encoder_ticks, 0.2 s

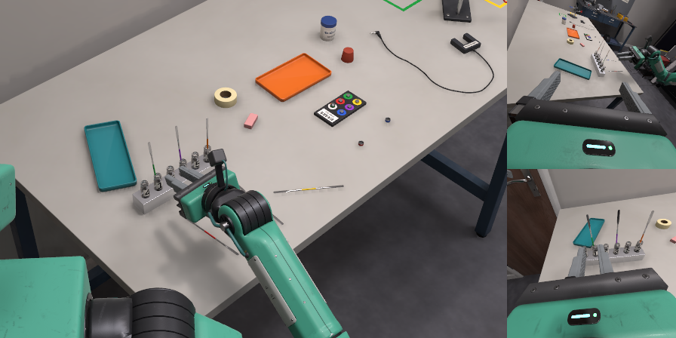R joints -1 51 4 131 -116 44 -9, 543 -284 130, 78 54 -31, 59 -80 7, 22. L joints 45 43 -29 108 -76 58 -24, 605 129 227, 26 -93 -27, -93 -31 17, 110. Torso joints 585. Camera -580 -295 1275, 70 -8 -71, -8 -100 3
2032,2624,2095,3540,723,2553,1951,22,2560,2536,1719,3280,1180,2703,1774,110,585

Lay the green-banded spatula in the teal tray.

2091,2583,2019,3501,673,2553,1949,19,2560,2536,1719,3280,1180,2703,1774,110,585
